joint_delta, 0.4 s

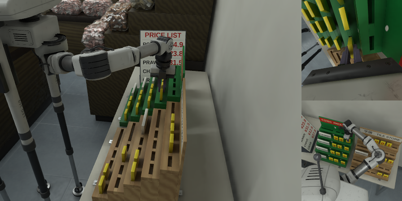R joints 45 106 -90 106 -75 86 -30, 719 77 227, 1 0 -100, 100 1 1, 11. Torso joints 685. Base. Camera 761 -900 783, -8 84 -54, 99 11 3

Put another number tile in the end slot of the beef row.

R501497496502496497500489 B500500500
